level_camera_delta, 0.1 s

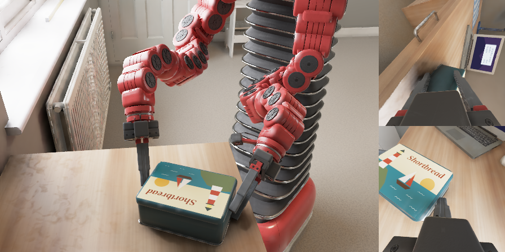R -99 566 645, 10 75 -66, -99 -1 -16, 0. L 101 580 568, -52 51 -68, -17 -85 -51, 57. Camera 622, 0 54 84, 100 0 0

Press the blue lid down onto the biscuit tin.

R506501498500499499500 L495499499500502501501
